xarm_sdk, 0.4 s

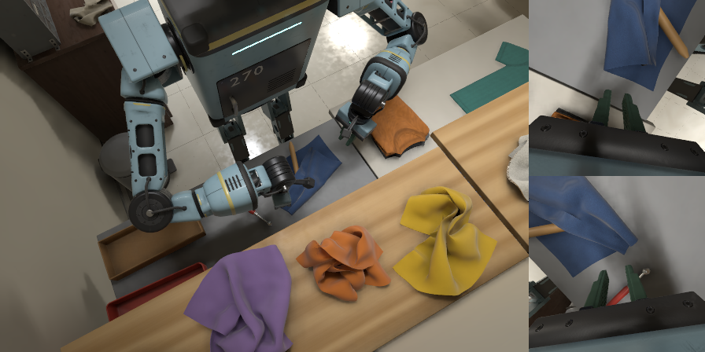R 326 -96 86, -4 0 -100, 97 -26 -4, 29. L 265 189 97, 1 -15 -99, -97 -25 3, 20. Base. Camera 610 -234 1045, -35 13 -93, 47 88 -6
right.set_servo_cartesian([326.2, -96.1, 85.8, -177.5, 0.5, 75.0])
right.set_gripper_position(223)
left.set_servo_cartesian([264.6, 189.5, 96.5, 178.0, -8.6, -75.0])
left.set_gripper_position(154)
base.move(0.0, 0.0, 0.0)

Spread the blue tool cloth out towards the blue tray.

right.set_servo_cartesian([331.8, -92.4, 79.2, -178.3, -0.3, 91.1])
left.set_servo_cartesian([247.7, 162.3, 88.3, 177.9, -5.3, -67.9])
base.move(-0.2, 0.0, 0.0)
